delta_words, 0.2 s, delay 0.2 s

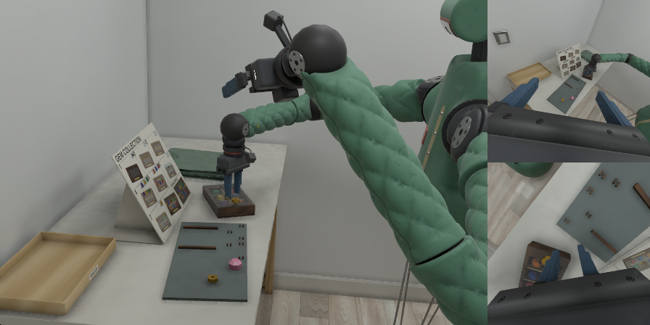R -15 641 1702, 0 100 0, -61 0 -79, 34. L 30 191 1047, -41 41 81, 89 -3 46, 110. Base. Camera 758, 1 30 95, 100 -3 0

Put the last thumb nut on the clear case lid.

R left 11 up 4 near 104 ccw 15 open 4 L away 1 tipaway 0 B500500500
